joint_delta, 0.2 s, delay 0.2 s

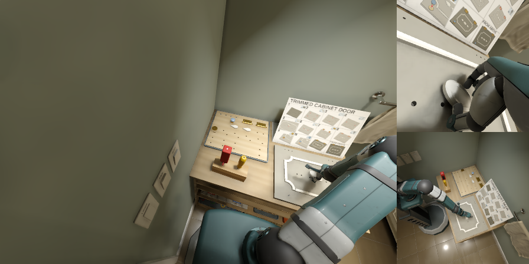R joints 39 52 107 -15 -5, 510 -347 31, -3 -4 -100, 82 -58 0, 21, tips 17 22 107, 17 71 108, 6 45 64. Torso joints 691. Base. Camera 13 194 837, 60 17 -78, 28 -96 0

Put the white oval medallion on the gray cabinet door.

R500505491505500485t500506499i501493498m500500500 B500500500
